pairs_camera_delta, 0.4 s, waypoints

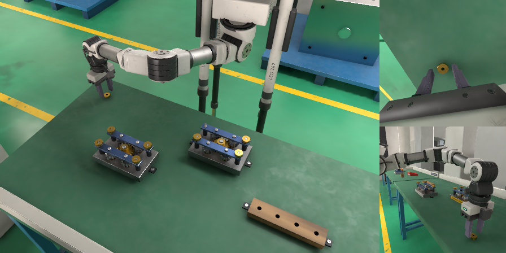R -364 -153 1322, 1 69 73, -56 61 -57, 44. Base. Camera 887, -1 -69 -73

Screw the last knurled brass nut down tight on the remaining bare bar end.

position x=+0 y=+10 z=+10 rotation rx=+0.0 ry=+0.0 rz=+0.2 | base forward=+0 left=+0 turn_left=+0.0
